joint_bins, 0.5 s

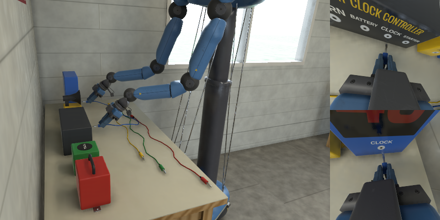R joints 28 12 68 14 -38 -41, 594 -457 863, 66 -19 -73, -1 -97 25, 14. L joints -29 11 68 -15 -39 42, 590 -22 862, 66 -17 -73, 1 -97 23, 15. Torso joints 803. Base. Camera 816 1262 1405, -40 -86 -33, -91 40 5

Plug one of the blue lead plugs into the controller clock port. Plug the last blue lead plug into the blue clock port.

127 131 122 129 130 127 0 129 131 122 130 131 125 0 128 128 128 128
